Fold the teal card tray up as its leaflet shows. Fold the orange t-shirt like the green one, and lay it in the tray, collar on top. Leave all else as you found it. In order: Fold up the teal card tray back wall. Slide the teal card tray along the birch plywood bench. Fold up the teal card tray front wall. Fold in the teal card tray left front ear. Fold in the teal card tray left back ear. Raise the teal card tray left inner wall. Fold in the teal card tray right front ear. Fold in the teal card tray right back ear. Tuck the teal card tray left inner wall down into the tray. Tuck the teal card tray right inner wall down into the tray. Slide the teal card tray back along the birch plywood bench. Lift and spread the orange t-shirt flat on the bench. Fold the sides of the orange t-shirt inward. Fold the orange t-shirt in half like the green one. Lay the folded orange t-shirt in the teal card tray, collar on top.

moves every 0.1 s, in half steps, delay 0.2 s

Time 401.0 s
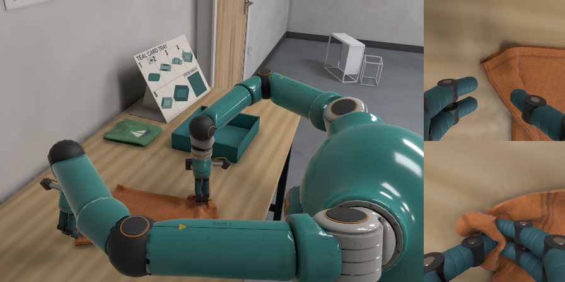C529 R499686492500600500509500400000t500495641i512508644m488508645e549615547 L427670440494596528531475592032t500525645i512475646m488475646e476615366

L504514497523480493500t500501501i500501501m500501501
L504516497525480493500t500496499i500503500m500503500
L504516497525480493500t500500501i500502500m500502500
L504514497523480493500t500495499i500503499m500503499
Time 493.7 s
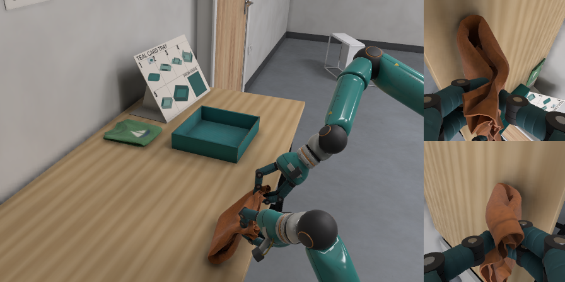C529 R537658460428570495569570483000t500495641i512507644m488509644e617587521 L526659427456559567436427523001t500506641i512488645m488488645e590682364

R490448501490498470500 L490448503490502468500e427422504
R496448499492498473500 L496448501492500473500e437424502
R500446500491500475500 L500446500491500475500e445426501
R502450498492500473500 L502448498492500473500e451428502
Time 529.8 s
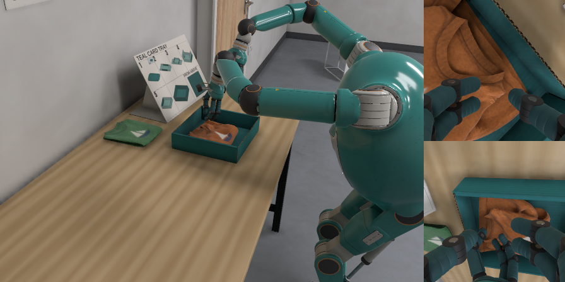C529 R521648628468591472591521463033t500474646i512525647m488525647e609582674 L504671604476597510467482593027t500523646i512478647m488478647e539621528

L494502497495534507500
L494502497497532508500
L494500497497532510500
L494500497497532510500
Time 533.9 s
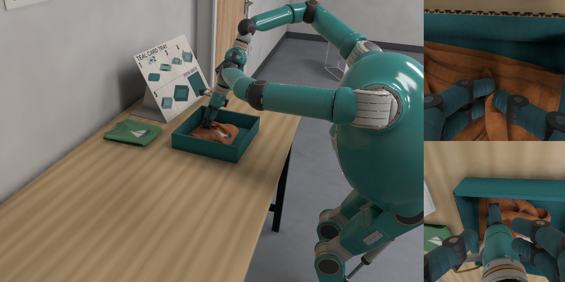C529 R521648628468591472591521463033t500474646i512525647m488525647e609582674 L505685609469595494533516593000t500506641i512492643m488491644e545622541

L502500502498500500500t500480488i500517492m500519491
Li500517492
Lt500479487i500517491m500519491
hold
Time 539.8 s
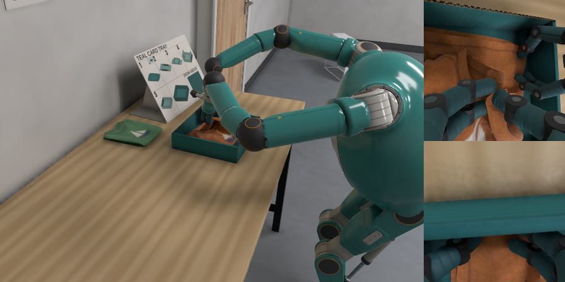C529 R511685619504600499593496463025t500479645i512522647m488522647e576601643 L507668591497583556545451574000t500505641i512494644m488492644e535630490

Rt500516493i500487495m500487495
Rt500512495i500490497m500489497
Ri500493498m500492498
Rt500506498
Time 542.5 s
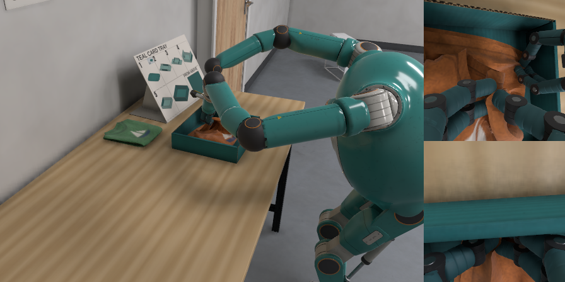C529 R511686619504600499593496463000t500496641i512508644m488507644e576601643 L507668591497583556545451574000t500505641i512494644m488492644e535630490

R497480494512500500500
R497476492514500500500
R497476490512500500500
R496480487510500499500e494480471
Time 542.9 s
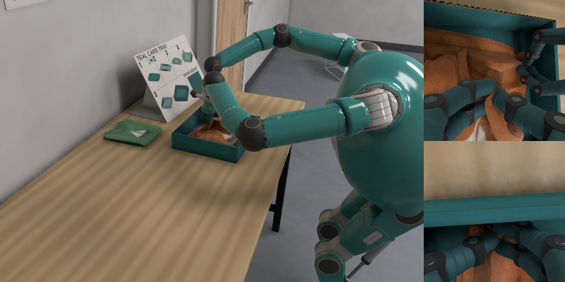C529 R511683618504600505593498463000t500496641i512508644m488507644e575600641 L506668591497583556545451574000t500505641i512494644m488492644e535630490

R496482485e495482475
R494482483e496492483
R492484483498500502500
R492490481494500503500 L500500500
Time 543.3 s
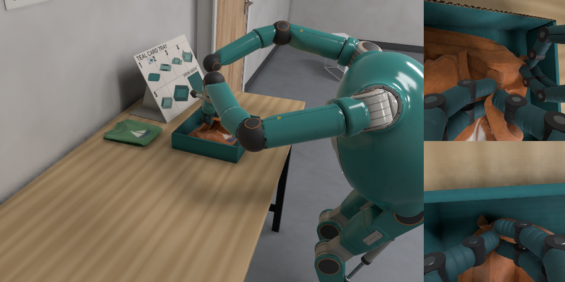C529 R510678615505599511593500462000t500496641i512508644m488507644e574596636 L506668591497583556545451574000t500505641i512494644m488492644e535630490

R492496481487500504500
R492502481483500506500
R492506483483500508500
R494510483483500508500
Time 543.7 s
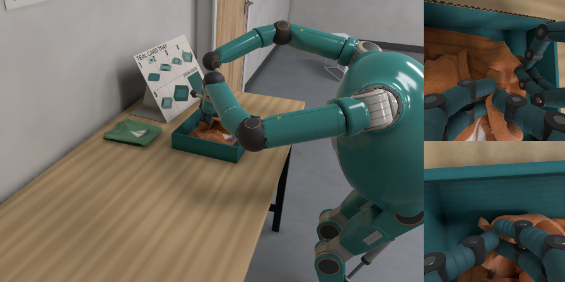C529 R508677611502600504593500462000t500496641i512507644m488507644e574596636 L506668591497583556545451574000t500505641i512494644m488492644e535630490

R494514485483500508500
R496516487483500506500
R497510494
R498502498496500501500
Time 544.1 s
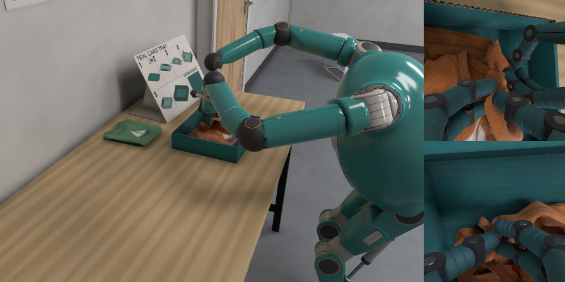C529 R507679607496600492593500462000t500496641i512507644m488507644e575598640 L506668591497583556545451574000t500505641i512494644m488492644e535630490

hold
hold
R496508497498500502500
R495514493494500503500
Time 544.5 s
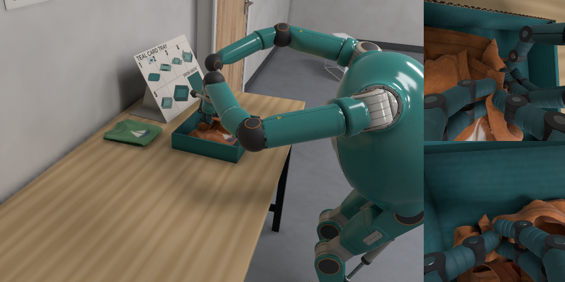C529 R506680606495599488593500462000t500496641i512507644m488507644e575599642 L506668591497583556545451574000t500505641i512494644m488492644e535630490

R495516493494500503500
R495514495496500501500
R497512496
R499510496t500519489i500483492m500483492
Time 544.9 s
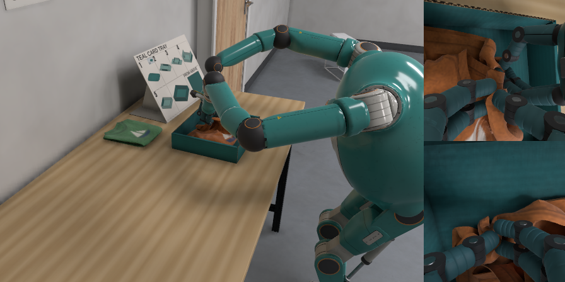C529 R505682605494599485593500462000t500496641i512507644m488507644e575601643 L506668591497583556545451574000t500505641i512494644m488492644e535630490

Rt500514493i500488495m500487495
R500502500t500511495i500490496m500490496
Rt500506497i500494497m500494497
Rt500497501i500501500m500501500
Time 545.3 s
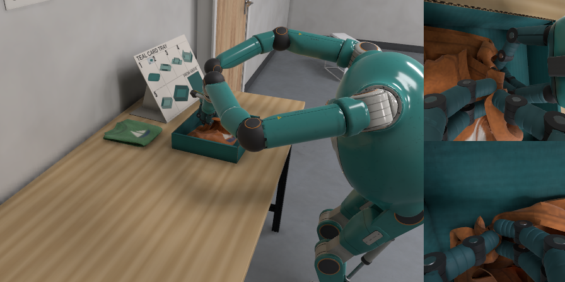C529 R505684605494599484593500462000t500496642i512508644m488507645e575603642 L506668591497583556545451574000t500505641i512494644m488492644e535630490

Rt500490504i500506502m500506502
Rt500489504i500506502m500507502
Rt500490503i500506502m500507502
Rt500496501i500503501m500503501
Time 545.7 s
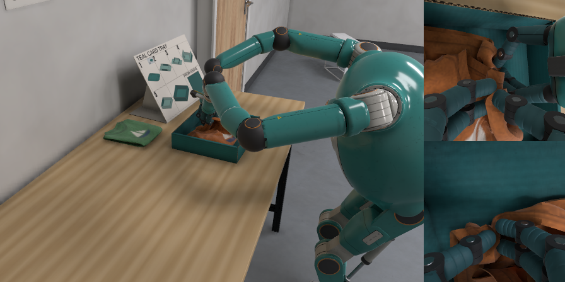C529 R505684605494599484593500462003t500490644i512511645m488510646e575603642 L506668591497583556545451574000t500505641i512494644m488492644e535630490

Ri500501500m500501500
Rt500498500i500503500m500503500
hold
hold
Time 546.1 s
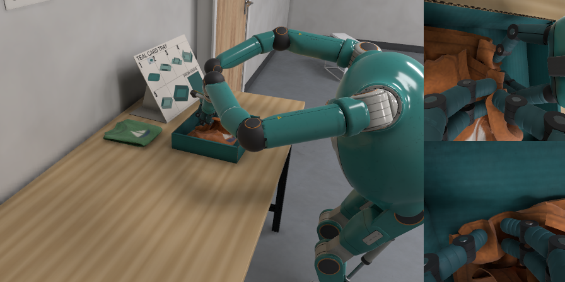C529 R505684605494599484593500462013t500484646i512514647m488514647e575603642 L506668591497583556545451574000t500505641i512494644m488492644e535630490

Ri500501500m500501500
Rt500497500i500503500m500503500
hold
hold
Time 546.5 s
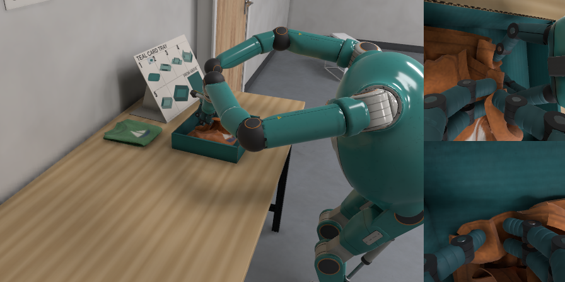C529 R505684605494599484593500462017t500482646i512517647m488517647e575603642 L506668591497583556545451574000t500505641i512494644m488492644e535630490

hold
Rt500497500i500503500m500503500
hold
R500498500t500497500i500503500m500504500
R502494502498500502500t500498500
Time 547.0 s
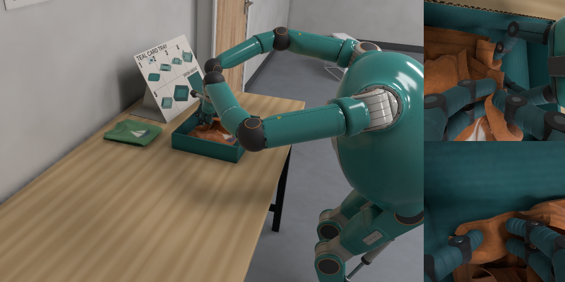C529 R505684605494599484593500462023t500480646i512520647m488519647e575603642 L506668591497583556545451574000t500505641i512494644m488492644e535630490

R502488502496500503500
R503478506491500505500e513480522
R507466511489500507500
R515452522490500511500
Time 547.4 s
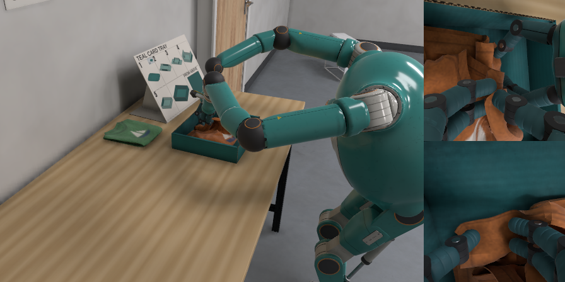C529 R505683605492598483593500462029t500477646i512522647m488523647e576602644 L506668591497583556545451574000t500505641i512494644m488492644e535630490

R524442533490500513500
R530430544490498515500
R537426553492498517500e569454574
R542426562494498517500e577456573
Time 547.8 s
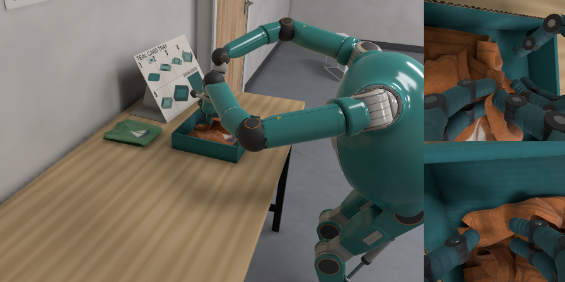C529 R508673610485596476592505462029t500476646i512522647m488523647e583595654 L506668591498582556545451574000t500505641i512494644m488492644e535630490

R542436560496498514500e576470563
R525462538497500508500e546482534
Re515496510
hold
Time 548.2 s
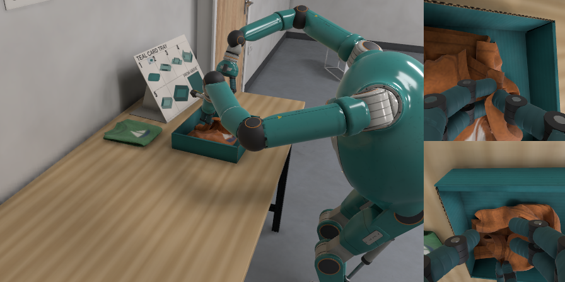C529 R516657622473592471592515463029t500476646i512522647m488523647e599586669 L506668591497582557545450574000t500505641i512494644m488492644e535630490

R500504500
hold
hold
hold
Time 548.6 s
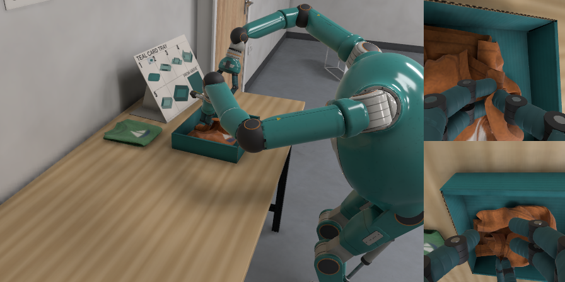C529 R517655623472591471591516463029t500476646i512522647m488523647e601586670 L506668591497583556545451574000t500505641i512494644m488492644e535631490

hold
R505492505t500493500i500507500m500506500 L499502510496498501500
R511486511t500496500i500504500m500503500 L500502518489498505500
R512482514498500498500t500489500i500511500m500511500 L499502526485496506500
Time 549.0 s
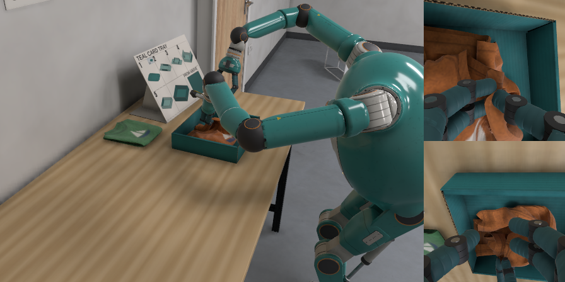C529 R517655623473592471591515463029t500476646i512523647m488523647e601586670 L506668591497583556545451575000t500505641i512494644m488492644e535631490

R510484513t500497500i500503500m500503500 L498506528483494506500
R510484513t500490500i500510500m500510500 L496510530483494508500
R511484511500500498500t500497500i500503500m500503500 L496512530481494510500
R513484512t500490500i500511500m500511500 L496512532479494509500t500478487
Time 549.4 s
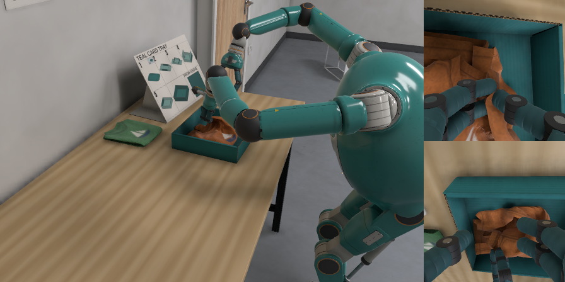C529 R520652627473592470592514463046t500468646i512531647m488531647e604585672 L506670596492588546544461581000t500505641i512494644m488492644e534628498

R512484514498500498500t500497500i500503500m500503500 L494514531479492509500
R510484513t500490500i500510500m500510500 L494516529479492509500
R510484513498498498500t500497500i500503500m500503500 L494516527481494508500t500478486
R510484513t500489500i500511500m500511500 L495518526483494508500m500520490
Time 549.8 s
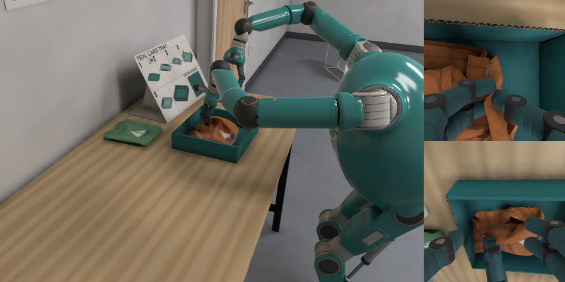C529 R522648629475592470592513462061t500460646i512538647m488538647e607584674 L505673603484594532542478588000t500505642i512494644m488492644e534624511

R512484514500500498500t500497500i500504500m500504500 L495518522483494508500i500519490
R513484512500500498500t500489500i500511500m500511500 L495516520485496506500
R511484511498500498500t500484499i500516499m500516499 L496514516487496504500
R505490507t500479500i500521500m500521500 L497508510
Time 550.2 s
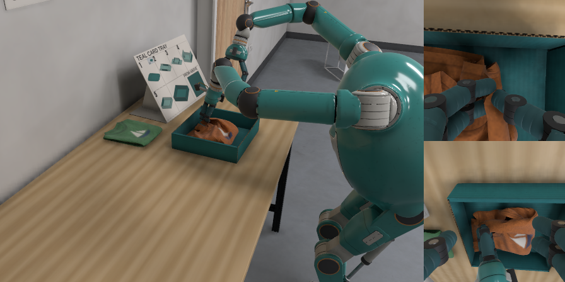C529 R525644632476592469592512463077t500452646i512546647m488546647e609583675 L503677608478596518540492591000t500505642i512494644m488492645e537622525

Rt500485500i500518499m500518499 L499504504498500502500
Rt500490500
hold
hold
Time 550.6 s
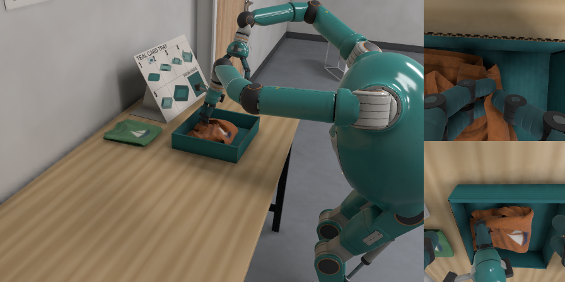C529 R526643633477592468592511463118t500432646i512568647m488568647e611583676 L503678609476596513539497592000t500505642i512494644m488492645e540621531

hold
hold
hold
hold
L496504503498498502500
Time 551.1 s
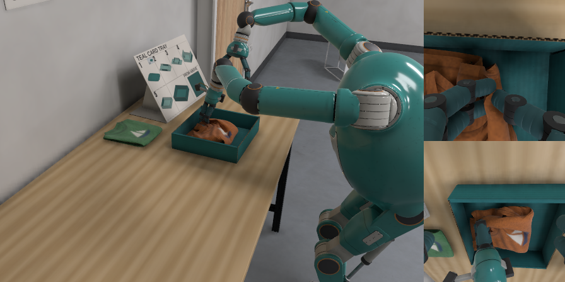C529 R526643633477592468592511463124t500429646i512570646m488570646e611583676 L503678609476596514539497592000t500505642i512494644m488492645e540621531

L493508507
L493510509496498501500
L493508505
L497504504498500502500
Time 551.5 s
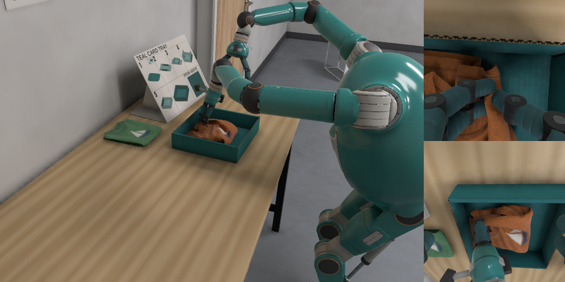C529 R526643633477592468592511463124t500429646i512570646m488570646e611583676 L502680610475596512538498593000t500505642i512494644m488492645e540621532

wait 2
Li500518491
Lt500485491i500513494m500515493
Lt500500499i500500499m500502499
Lt500511503i500492502m500493502
Lt500512504i500490502m500492502
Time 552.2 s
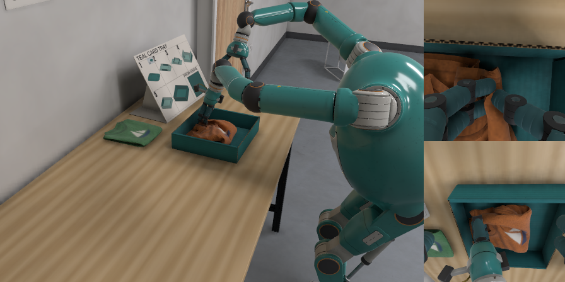C529 R526643633477592468592511463124t500429646i512570646m488570646e611583676 L501680611474596510538500593000t500505642i512493644m488492645e542621535

Lt500513504i500490503m500491502
Lt500508502i500493501m500493501
Lt500505500i500495500m500495500
Li500497500
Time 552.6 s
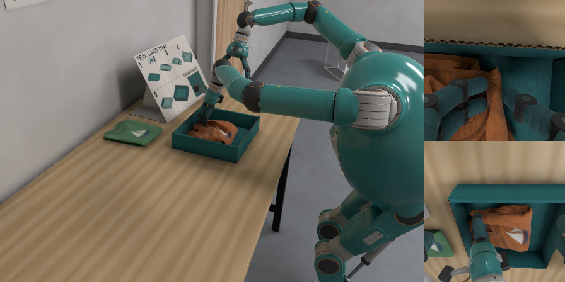C529 R526643633477592468592511463124t500429646i512570646m488570646e611583676 L501680611474596510538500593016t500518646i512484647m488484647e542621535

hold
Lt500503500i500496500m500496500
Lt500503500
hold
hold
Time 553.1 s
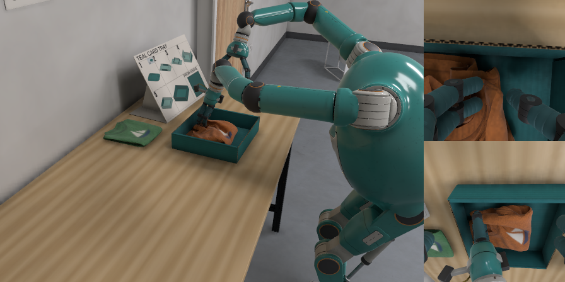C529 R526643633477592468592511463124t500429646i512570646m488570646e611583676 L501680611474596510538500593024t500521645i512480647m488480646e542621535

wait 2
Lt500501500i500499500m500499500
L500496500
L500488500
L500482500m500499500
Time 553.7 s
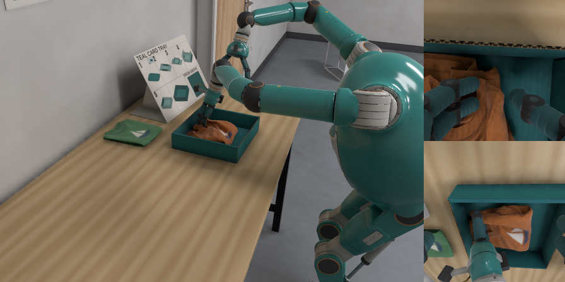C529 R526643633477592468592511463124t500429646i512570646m488570646e611583676 L501680611474596510538500593030t500524645i512477647m488477647e542621535

L500478500
L500474500
L500468500
L500464500
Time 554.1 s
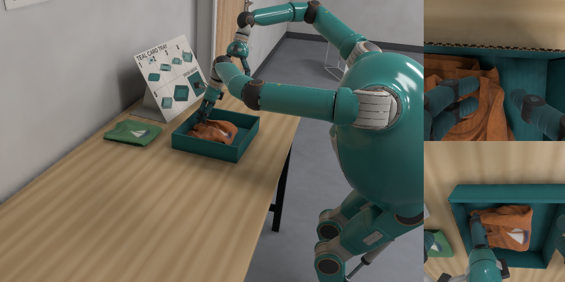C529 R526643633477592468592511463124t500429646i512570646m488570646e611583676 L501676611474596510538500593031t500525645i512476647m488476647e541619535

L500464500
L502478500
hold
L500500500
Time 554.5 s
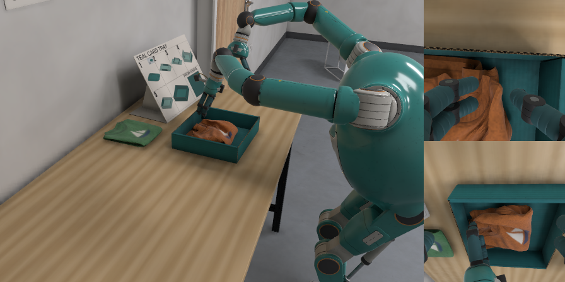C529 R526643633477592468592511463124t500429646i512570646m488570646e611583676 L501669611474596510537500593031t500525645i512476647m488476647e541615534

hold
L500498498t500504500i500496500m500496500
L499486492t500507500i500493500m500493500
L496472483t500504500i500496500m500496500
L495464479t500510500i500490500m500490500
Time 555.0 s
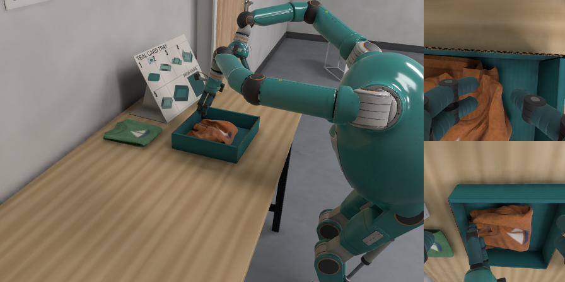C529 R526643633477592468592511463124t500429646i512570646m488570646e611583676 L501668611474596510538500593034t500526645i512475647m488475647e541615534

L495466479t500504500i500496500m500496500
L495466479t500511500i500489500m500489500
L495468479t500503500i500497500m500497500
L493472475t500510500i500489500m500490500
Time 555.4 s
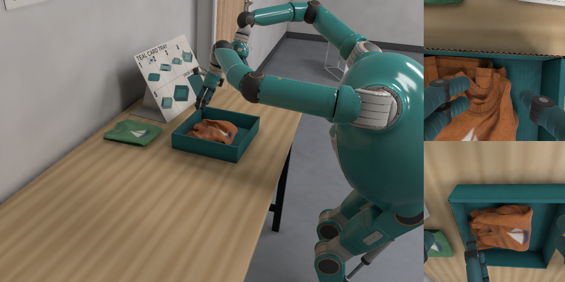C529 R526643633477592468592511463124t500429646i512570646m488570646e611583676 L500661606474596510538500593050t500534645i512467647m488467647e539611530

L492480471t500503500i500496500m500497500
L488484466t500511500i500489500m500489500
L490484466t500503500i500497500m500496500
L490482466t500511500i500490500m500489500
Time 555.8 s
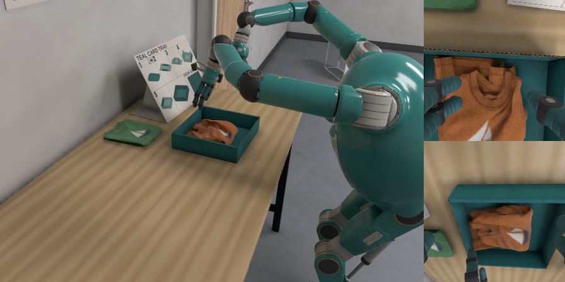C529 R526643633477592468592511463124t500429646i512570646m488570646e611583676 L499655601474596510538500593066t500542646i512459647m488459647e537609525

L488482466t500504500i500496500m500496500
L490484468t500511500i500489500m500489500
L492486471t500516500i500483500m500484500
L494490481t500517500i500482500m500483500
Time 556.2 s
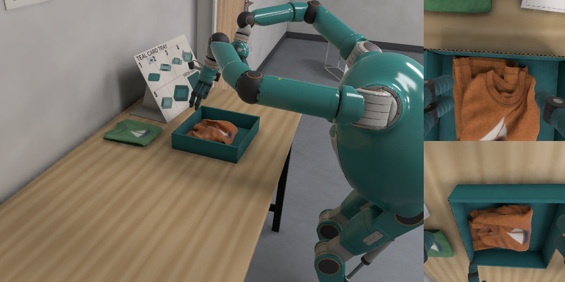C529 R526643633477592468592511463124t500429646i512570646m488570646e611583676 L496651593474596511538500593082t500551646i512451647m488451647e535607518

L497496494m500488499
Li500495499
hold
hold
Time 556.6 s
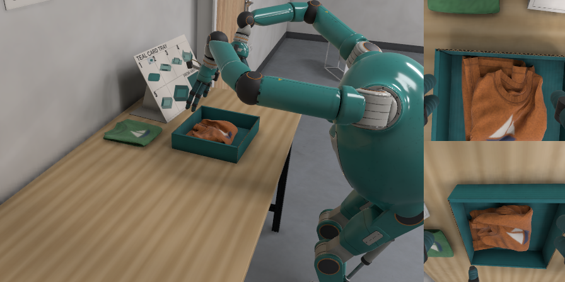C529 R526643633477592468592511463124t500429646i512570646m488570646e611583676 L495650590474596510538500593117t500568646i512433647m488434647e534606515

hold
L500518498t500494500i500504500m500505500
L501536494502500498500t500490500i500509500m500510500
L501546492504502499500t500488500i500512500m500512500
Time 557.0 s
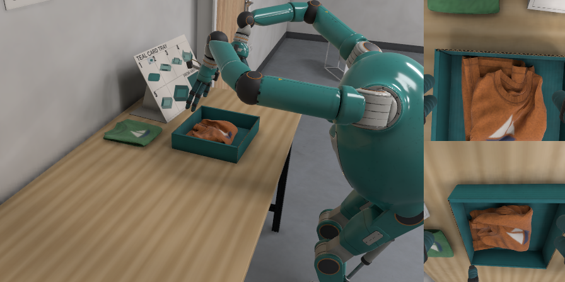C529 R526643633477592468592511463124t500429646i512570646m488570646e611583676 L495650590474596510538500593119t500569646i512433646m488433646e534606515

L501544494504502499500i500512500m500512500
L503542494t500494500i500512500m500512500
L501542494502500498500t500496500i500512500m500512500
L501544494504500499500t500495499i500512500m500512500
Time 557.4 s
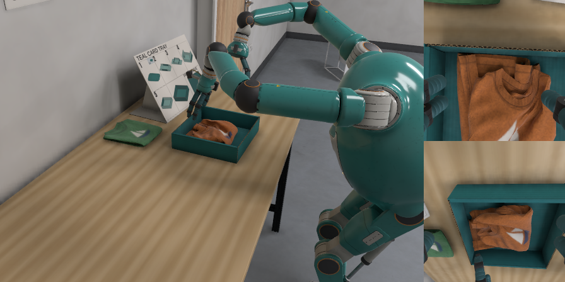C529 R526643633477592468592511463124t500429646i512570646m488570646e611583676 L495660589475596513538497592093t500556646i512446647m488446646e534611512

L501542494t500494499i500512500m500512500
L501540496502502498500t500492500i500512500m500512500
L502536498t500491500i500512500m500512500
L500534498t500490500i500512500m500512500
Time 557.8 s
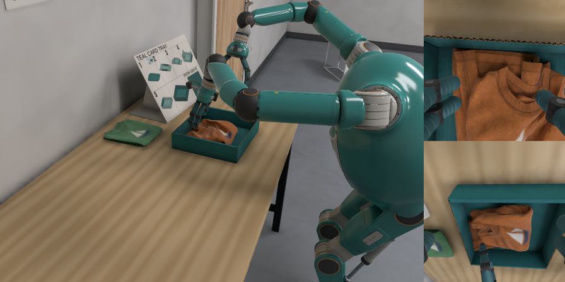C529 R526643633477592468592511463124t500429646i512570646m488570646e611583676 L496669587476596515538495592073t500550645i512460647m488460647e533616509

L500532500502500500500t500491500i500511500m500511500
L500536500t500488500i500505500m500505500
L500534498t500488500i500505500m500504500
L500526498t500488500
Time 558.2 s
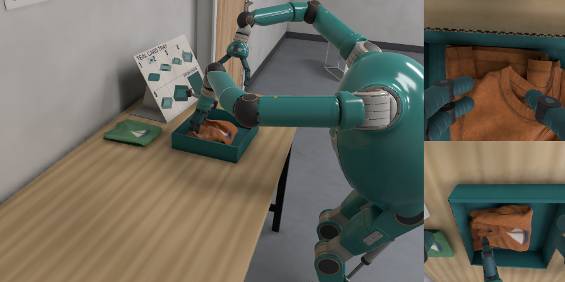C529 R526643633477592468592511463124t500429646i512570646m488570646e611583676 L496676587477596516539494592049t500539645i512473647m488473647e533621508

L500518500t500497499i500504499m500504499
L500514500t500488497i500513497m500513497
L500514500t500497500i500502500m500502500
L500514500t500487497i500508498m500507498
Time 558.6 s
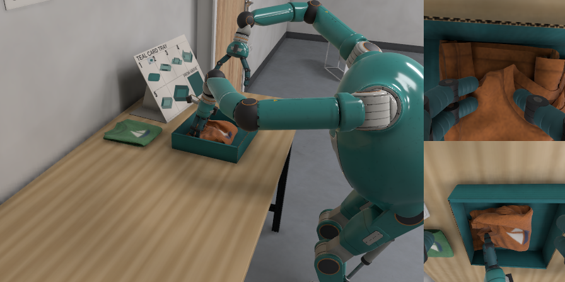C529 R526643633477592468592511463124t500429646i512570646m488570646e611583676 L496682587477596516539494592034t500528645i512477646m488477646e534624507

L500514500t500502502i500494502m500494502
Lt500503501m500494501
Lm500492502
L500502500m500492502
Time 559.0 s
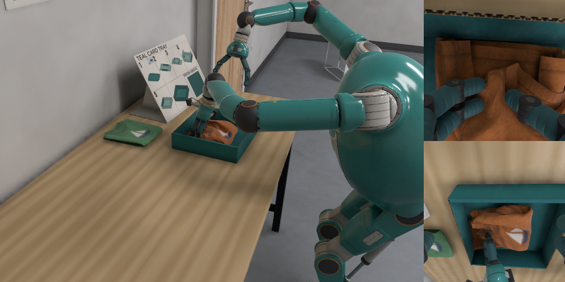C529 R526643633477592468592511463124t500429646i512570646m488570646e611583676 L496684587477596516539494592022t500521644i512481646m488482645e534625507

Lm500493502
Li500499500m500493502
Lm500493502
R500500500 Lt500498500i500502499m500498501
Lt500492498i500507498m500504499
Lt500484495i500514496m500511497
